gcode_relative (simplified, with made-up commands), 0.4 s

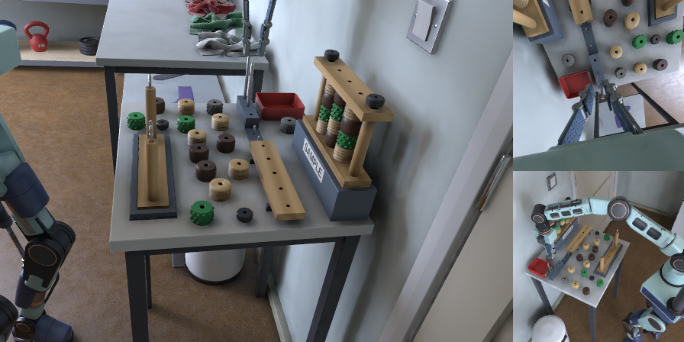R 565 388 196, 0 -1 -100, -92 -39 0, 24. Camera 726 -631 541, -9 82 -57, 98 19 11

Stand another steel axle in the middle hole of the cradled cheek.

G91 G1 X0.6 Y0.3 Z-39.2
